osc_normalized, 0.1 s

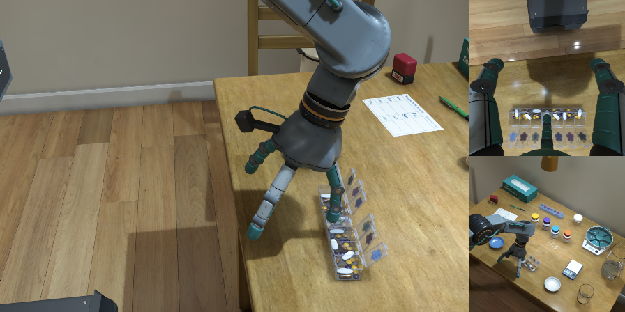R 607 -135 65, -31 3 -95, 57 81 -16, 142, tips 0 -82 147, 71 41 147, -70 41 147. Camera 487 -706 557, 8 81 -58, 99 -11 -2

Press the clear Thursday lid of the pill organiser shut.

[0.000, 0.000, 0.000, 0.000, 0.000, 0.000, -1.00, 0.000, 0.000, 0.000, 0.000, 0.000, 0.000, 0.000, 0.000, 0.000]
